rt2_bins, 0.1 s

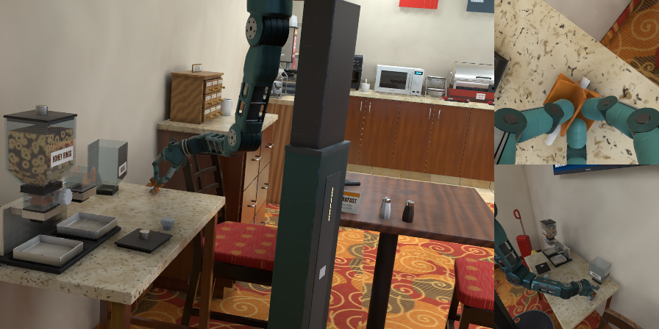R 540 -126 53, 51 8 -86, -79 -37 -50, 9, tips 0 -12 153, 12 7 153, -11 6 153. Base. Camera -677 1449 585, 46 -86 -22, -87 -49 8

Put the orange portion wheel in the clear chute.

0 128 128 128 128 128 128 253 128 127 128 127 127 128 128 128 128 128 128 128
